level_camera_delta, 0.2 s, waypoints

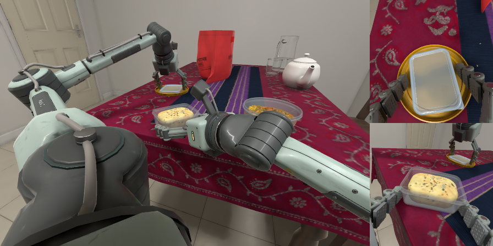R -13 205 377, -47 34 81, 86 0 50, 106. L -56 202 709, 9 82 56, 99 0 -16, 95. Camera 223, 0 48 88, 100 0 0

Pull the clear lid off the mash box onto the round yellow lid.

R500500500500500500496 L500496499500500500500
